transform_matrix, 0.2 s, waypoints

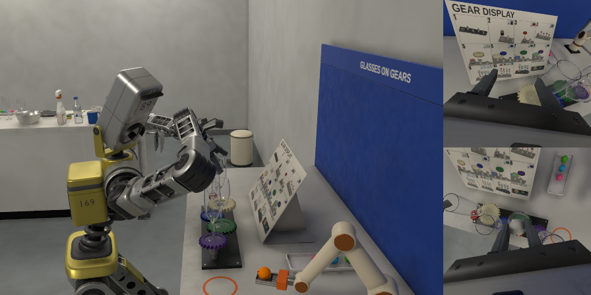R 347 -132 298, 49 10 -87, 20 -98 0, 31. L 443 129 241, 69 -53 -50, -61 -79 0, 79. Base. Camera 5 -1307 769, 28 91 -31, 95 -30 -2
right matrix: 0.850 0.202 0.487 0.347 0.177 -0.979 0.097 -0.132 0.496 0.004 -0.868 0.298; gripper: 0.031
left matrix: 0.395 -0.609 0.688 0.443 -0.304 -0.793 -0.528 0.129 0.867 -0.001 -0.498 0.241; gripper: 0.079
base: 0.000 0.000 0.000

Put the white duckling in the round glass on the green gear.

right matrix: 0.850 0.202 0.487 0.349 0.178 -0.979 0.097 -0.131 0.496 0.004 -0.868 0.294; gripper: 0.029
